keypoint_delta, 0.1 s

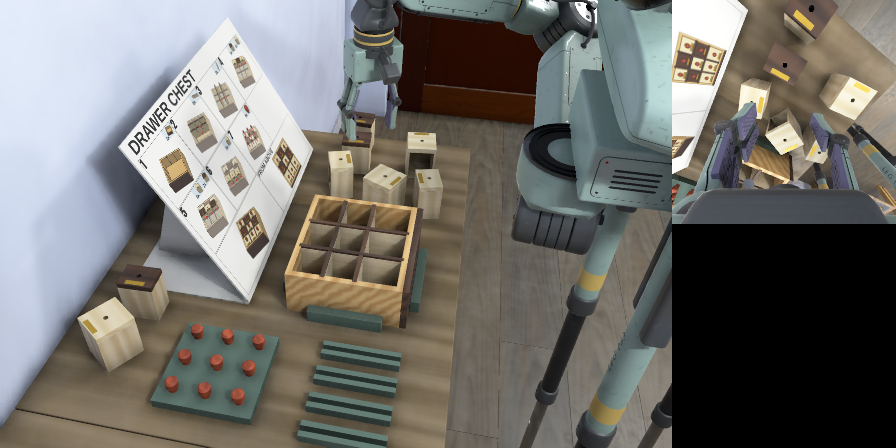R 60 584 951, 0 100 -1, 94 0 34, 65. Base. Camera 720, 0 65 76, 100 0 0

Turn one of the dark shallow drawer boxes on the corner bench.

R494502566495500528505500476 B500500500
